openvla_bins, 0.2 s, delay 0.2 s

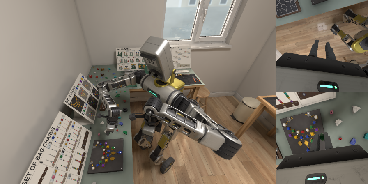R -208 276 871, -33 75 57, -9 -63 77, 16. L 60 217 620, 1 77 63, 37 -59 72, 24. Base. Camera 877, -1 -78 -63

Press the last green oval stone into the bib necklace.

139 158 102 128 128 129 17 128 128 128 128 128 128 56 128 128 128
